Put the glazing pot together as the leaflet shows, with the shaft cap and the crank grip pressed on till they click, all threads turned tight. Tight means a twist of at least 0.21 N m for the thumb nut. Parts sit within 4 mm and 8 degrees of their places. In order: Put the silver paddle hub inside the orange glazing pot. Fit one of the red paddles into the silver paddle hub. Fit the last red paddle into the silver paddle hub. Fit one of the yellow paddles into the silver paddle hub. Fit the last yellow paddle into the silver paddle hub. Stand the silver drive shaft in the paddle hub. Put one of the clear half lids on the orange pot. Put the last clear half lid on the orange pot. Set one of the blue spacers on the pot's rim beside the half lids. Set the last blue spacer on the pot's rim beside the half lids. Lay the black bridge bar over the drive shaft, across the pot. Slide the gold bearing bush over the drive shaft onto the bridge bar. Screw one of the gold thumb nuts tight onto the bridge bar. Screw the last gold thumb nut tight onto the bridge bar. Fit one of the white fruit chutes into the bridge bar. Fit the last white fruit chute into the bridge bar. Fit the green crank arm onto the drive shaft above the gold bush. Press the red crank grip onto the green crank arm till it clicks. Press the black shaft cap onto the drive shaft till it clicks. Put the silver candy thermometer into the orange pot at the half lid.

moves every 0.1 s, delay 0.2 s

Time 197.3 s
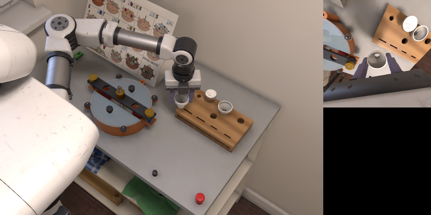C553 R513748447501600500600499501051e423685459

R443494505500506501500
R444496505500506500500
R451502504500505500500
R460508503500504501500
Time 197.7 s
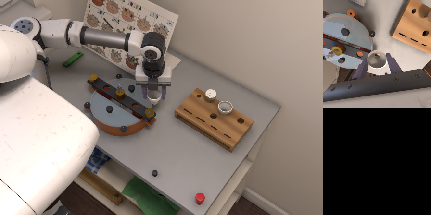C553 R490746449501600501600499493051e400684452

R475513502499503501500
R488514501
R497510501
hold
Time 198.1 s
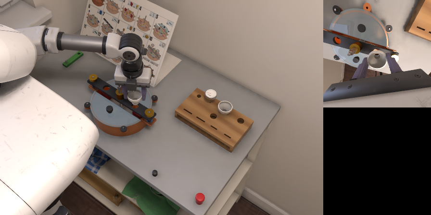C553 R478750450500600500599500488051e388687447

hold
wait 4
R501501499501500500500
R501502499502500500500
R501504500
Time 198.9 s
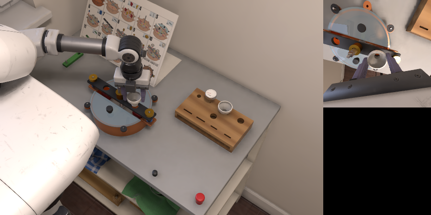C553 R478751450500600500599500488051e388687447

R500505500
R500506500
R500505500
R500503500
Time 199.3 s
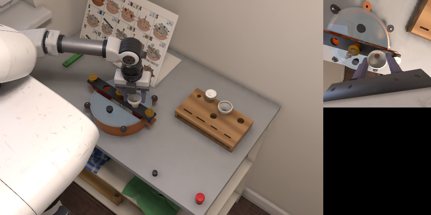C553 R478753450500600502599500488051e389688447

hold
hold
R500504500
R500507500
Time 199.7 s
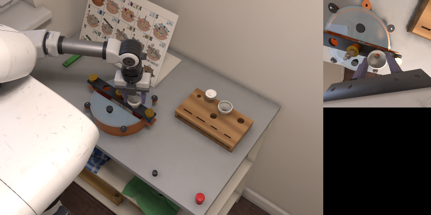C553 R478754450500600502599500488051e389688447

R500508500
R500507500
hold
hold
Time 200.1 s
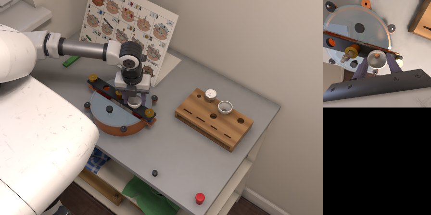C553 R478757450500600502599500488051e389689448

hold
R500501500500500500512
hold
hold
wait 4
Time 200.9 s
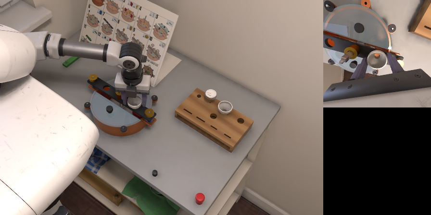C553 R478757450500600502599500488063e389690448

hold
R500491500
R502481500
R512475500500498500500
R526476501500497500503
R541485502500495500500
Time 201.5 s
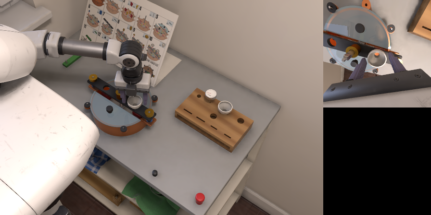C553 R479752450500600502599500488063e390687448

R550495502500494500500
R555502502499493500500
R556505503500493500500
R556506503500493500500
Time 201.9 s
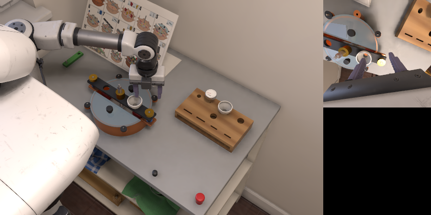C553 R498747451500600501600500497066e409684456

R556507502500493500500
R556507502500493499500
R555507503500493499500
R555507503500494499500
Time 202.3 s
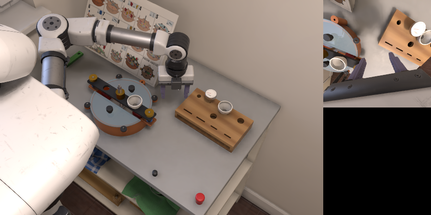C553 R521750452499600501600501507066e432685460

R555507503500494499500
R555509502500493499500
R553511502500493500500
R545515502500494500500
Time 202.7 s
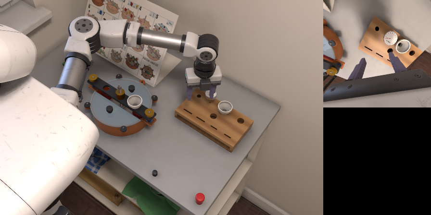C553 R543753453500600500599500516066e454688458

R535518502501496499500
R521518502501498499500
R511515502
R503509501
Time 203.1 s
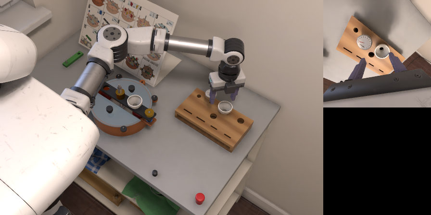C553 R558759454500600500598500522066e469693454

hold
hold
R500500500
hold
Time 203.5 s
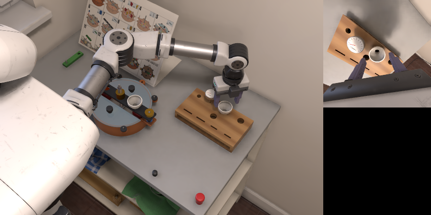C553 R559761454500600500598500522066e470694454

hold
R500505500500499500500
R500510501
R500516501
R501518500
R500516499
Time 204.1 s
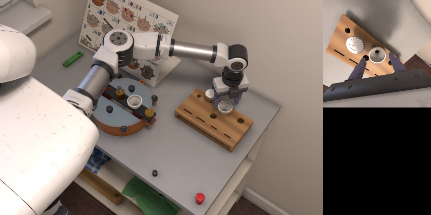C553 R559764454500600501597500523066e470696454

R500511500
hold
hold
hold
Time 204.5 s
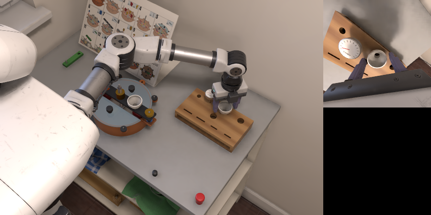C553 R559770454500600500597500523066e470698454

R500500500500500500495
hold
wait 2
R500500500500500500495
hold
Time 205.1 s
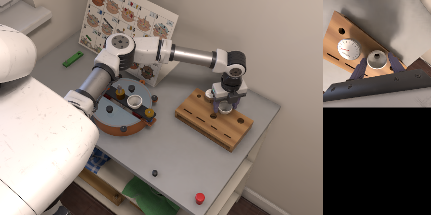C553 R559770454500600500597500523061e470698454

R500500500500500500495
hold
R500500500500500500495
hold
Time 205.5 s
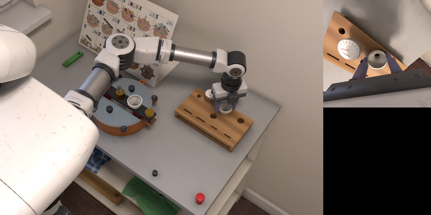C553 R559770454500600500597500523051e470698454

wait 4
R500490500
R500478500
R498460501
R494450501
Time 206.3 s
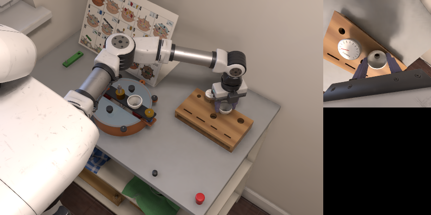C553 R559767454500600500597500523051e470696454

R484447505499502500500
R473453509499503500500e473479507
R461464515500504500500e461485510
R452476517500504500500
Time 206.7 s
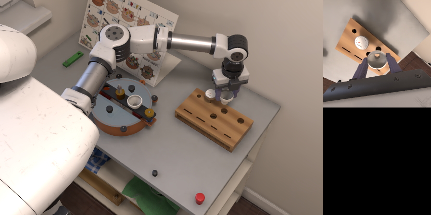C553 R555748455500600500598500521051e463686455

R447488519500505501500
R445496519499505501500
R444501518499506501500
R443502517500505500500
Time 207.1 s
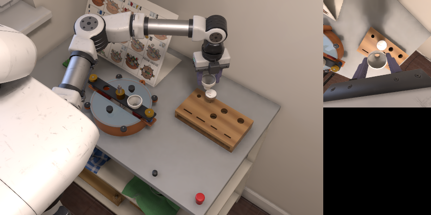C553 R536739462500600501599500515051e443683459

R443502515500505500500
R443502513500505500500
R442503510500506501500
R442503508500506501500
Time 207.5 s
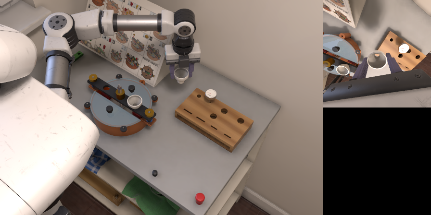C553 R513740468501600500600499508051e420684458

R442503506500505501500
R441503504500505501500
R441503501500505500500
R441503499499505500500
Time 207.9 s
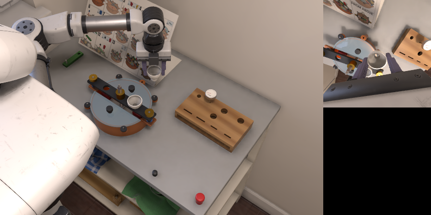C553 R489741471500600501600500500051e398685452

R442504499499505500500
R444506499500505501500
R451511499500505501500
R460516499500504501500
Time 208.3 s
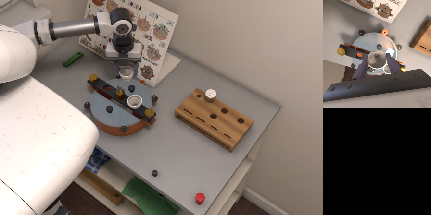C553 R466743471501600500600499493051e378688440

R476518500
R489516500
R497509500
hold
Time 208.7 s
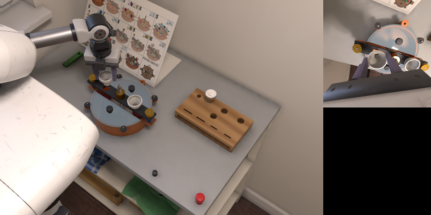C553 R452749471500600500599500488051e370691433

R500500500
hold
hold
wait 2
R501502500
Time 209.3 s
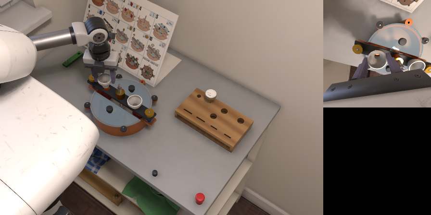C553 R451750471500600500599500488051e370692433

R501504500
R501505500
R500505500
R500505500
R500505500
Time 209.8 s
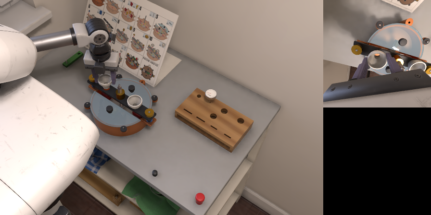C553 R452752471500600500599500488051e370692433

hold
R500502500
hold
hold
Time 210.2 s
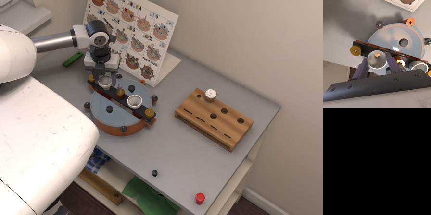C553 R452754471500600500599500488051e370693433

hold
R500503500
R500506500
R500508500
R500507500
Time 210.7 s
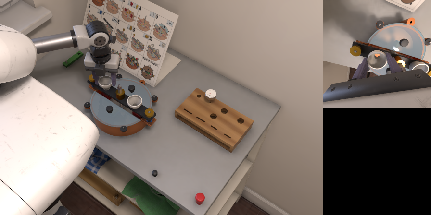C553 R452755471500600500599500488051e370694433

hold
hold
hold
hold
R500501500500500500512
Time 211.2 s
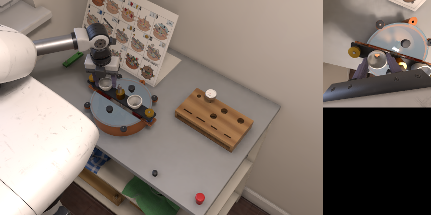C553 R452756471500600500599500488051e370695433

hold
hold
hold
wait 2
R500490500
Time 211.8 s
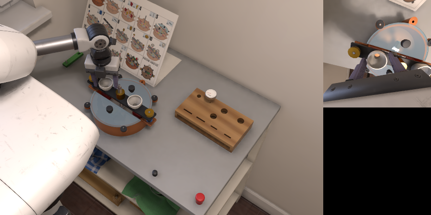C553 R452757471500600500599500488063e370695433

R499481501500498500500
R494477509500489500500
R489481518500477499476
R484490528500465499500
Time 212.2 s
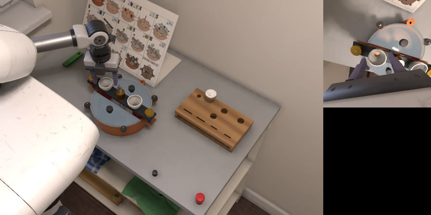C553 R450750473500600500600500498063e370692433

R481500533500458500500
R479508537500454500500
R479512537500453500500
R479513537500452500500
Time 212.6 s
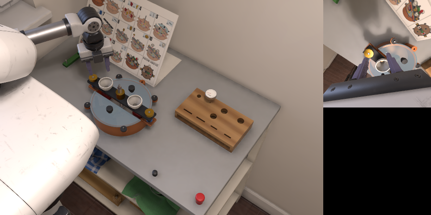C553 R444749484500600500588500547039e370690433

R479513537500453500500e506507507
R479513537500453500500e506508507
R479513536500453500500e507509508
R479513537501453500500
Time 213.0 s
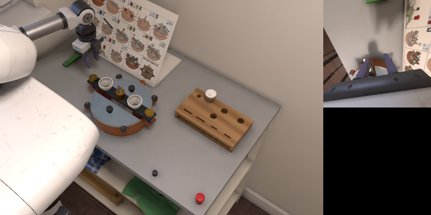C553 R435755499500600499541500591039e372692435

R479514537501453501500
R479514537500453501500
R478514537500453500500
R477515536501456500500
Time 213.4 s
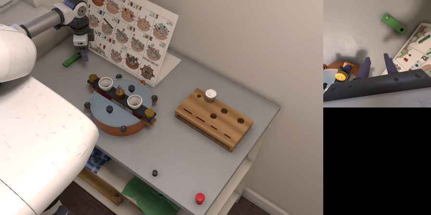C553 R425761516500600499468501595039e377695440

R477517535501460500500
R478519531501469500500
R479520525500478500500
R484516517500489501500
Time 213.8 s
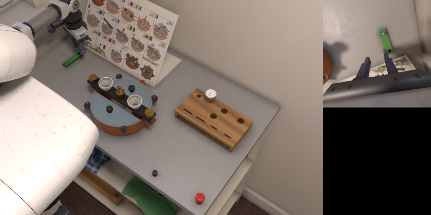C553 R416768529501600500426501567039e383700445

R489512511
R494507505501500500500
hold
hold
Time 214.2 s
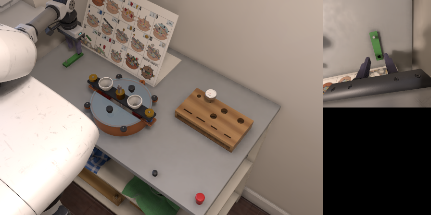C553 R412772533500600500422501562039e387703447

hold
hold
R500506500
R500513500
R500520500
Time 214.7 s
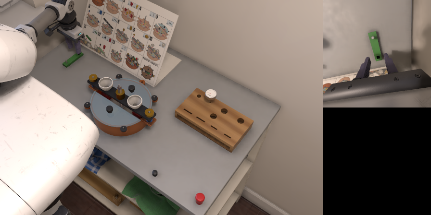C553 R412772533500600500422500562039e387703447

R501522500
R501519500
R500514500
hold
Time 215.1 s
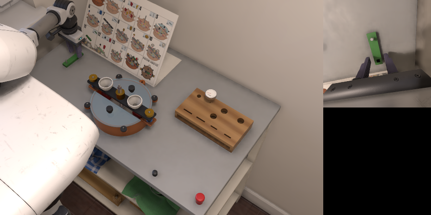C553 R412781533500600500422500562039e388707447

hold
hold
R500500500500500501461
hold
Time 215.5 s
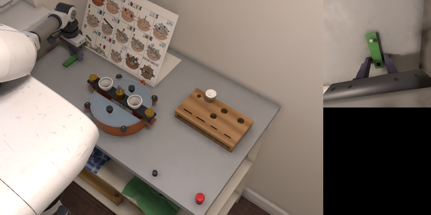C553 R412783533500600500422500562039e388708448

hold
hold
hold
hold
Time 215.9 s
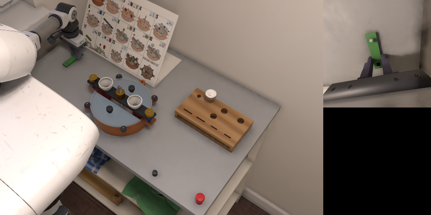C553 R412783533500600500422500562023e388708448

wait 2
R502490498
R506479495
R513466488500497500500
R520460480500494499500
R526460471500487499500
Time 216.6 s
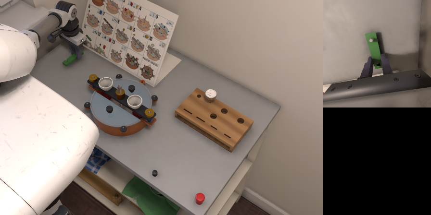C553 R413778532500600500422500562023e386704446

R529464463499480500500
R531470458499475500500
R532472457500473500500
R533474455499471499500e488484488
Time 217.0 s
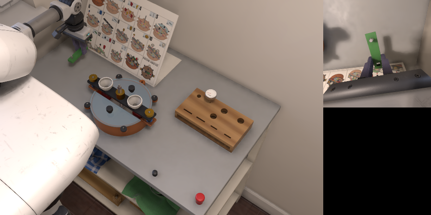C553 R425761517499600501408499540023e378694441

R533475454499470499500
R533476454499470500500
R533476454499470500500
R533476454499470500500
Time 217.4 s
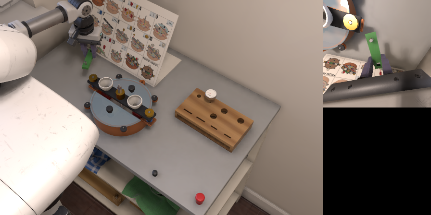C553 R437752501500600501400500506023e374687436

R533477454500470499500
R533477454500470499500
R533478454499469499500
R533480454499469500500
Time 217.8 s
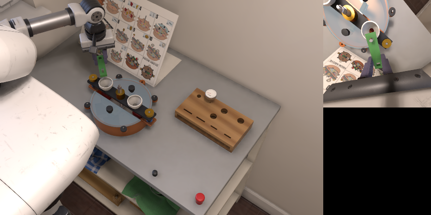C553 R452741481500600501408500461023e375677434

R533485455499470500500e512481503
R529496459499474500500e511499509
R524506467499479499500e510510512
R515513480500487500500e507510510
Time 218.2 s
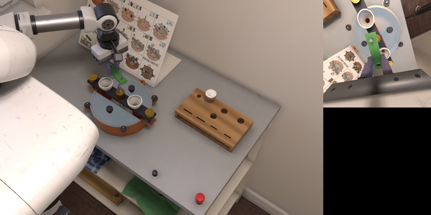C553 R463736465499600501428500430023e379671436

R507514492500494500500e504506506
R502510498500498500500
hold
hold
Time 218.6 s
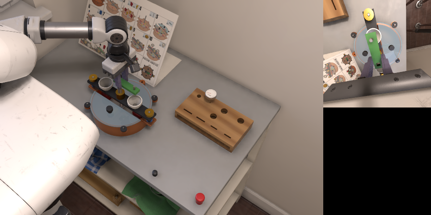C553 R468740458499600500440500420023e381674438

hold
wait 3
R500505500499500500500
R499510500
R499513500
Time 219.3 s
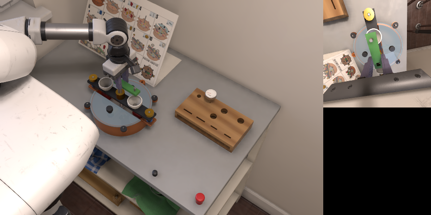C553 R468741458499600500441500420023e381674439

R500512500
R500511500
R500510499
hold
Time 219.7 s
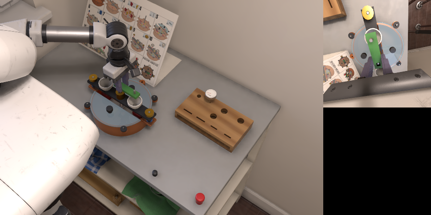C553 R468746458499600499441499420023e381676439

R500502500
hold
hold
R500500500500500499513
hold
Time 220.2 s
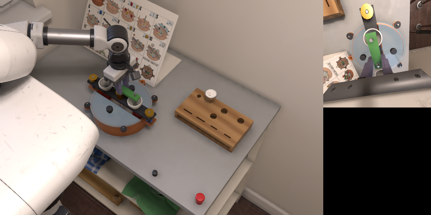C553 R468748458499600499441499420023e381677440

hold
hold
hold
hold
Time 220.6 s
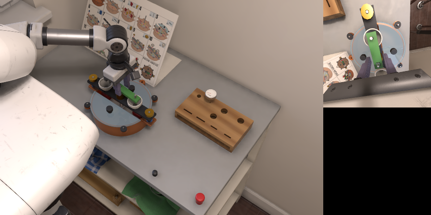C553 R468748458500600499441500420036e381677439

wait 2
R500491500
R501481499
R504473495500504500500
R509473488500510500509
R518483475500521500500
